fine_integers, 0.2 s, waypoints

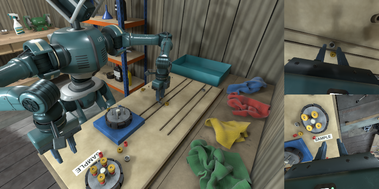R 463 -354 164, -1 -1 -100, 0 -100 1, 34. L 426 194 59, -1 -1 -100, 0 100 -1, 33. Base. Camera 822 -421 567, -54 63 -56, 76 65 -1
46251,-35444,16412,31328,-14,-152,3355,42559,19359,5900,1,-31316,106,3338,0,0,0

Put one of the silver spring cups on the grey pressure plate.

46278,-35455,16389,31328,-13,-148,3355,42685,19423,4200,0,-31319,108,3338,-1,-1,0
